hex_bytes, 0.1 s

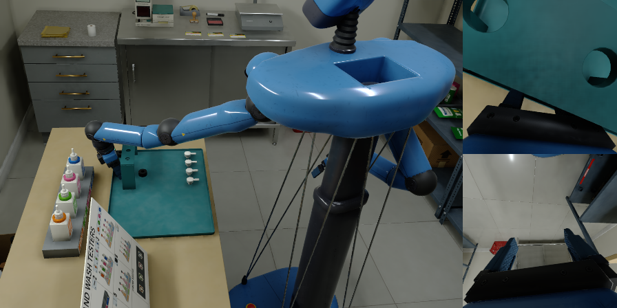R 479 1142 1510, -22 85 47, -90 0 -43, 94. L -375 1137 1430, 32 94 13, 38 0 -92, 54. Base. Camera 1160, 4 58 81, 100 -7 0

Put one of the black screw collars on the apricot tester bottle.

800800800800800800000800800800800800800DA5800800800
